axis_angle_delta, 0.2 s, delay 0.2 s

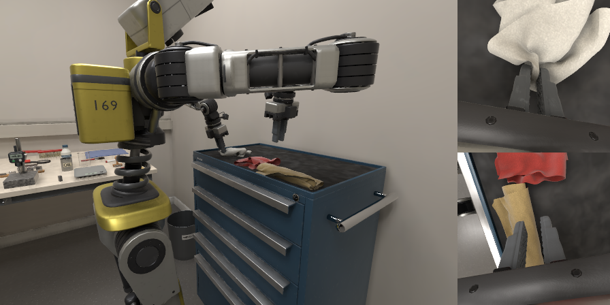R 432 -115 516, 8 18 -98, 99 4 9, 18. L 417 215 424, 34 1 -94, 5 -100 0, 10. Base. Camera -117 -626 614, 55 81 -20, 83 -56 0

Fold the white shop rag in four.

left position: -0.2 0.0 0.4; rotation: 0.35 0.62 -0.70 0.1; gripper: 2.6
base: 0.0 0.0 0.0
